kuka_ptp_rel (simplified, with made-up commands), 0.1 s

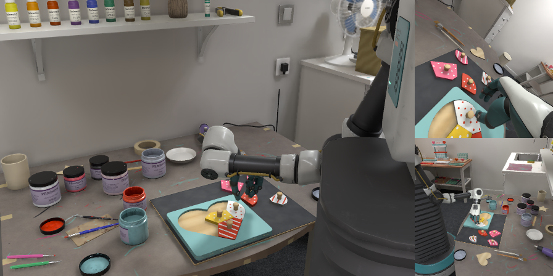R joints 12 10 75 -20 -108 125, 350 -401 74, 1 0 -100, -65 -76 0, 26, tips 15 26 124, 24 67 126, 6 67 125, -10 40 66, -21 39 59. Torso joints 349. Base. Camera 179 563 675, 26 -88 -40, -96 -28 -1

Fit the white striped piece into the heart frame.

PTP_REL {A1 -2.42, A2 2.23, A3 2.28, A4 2.35, A5 0.03, A6 0.19}
GRIP(26.2)
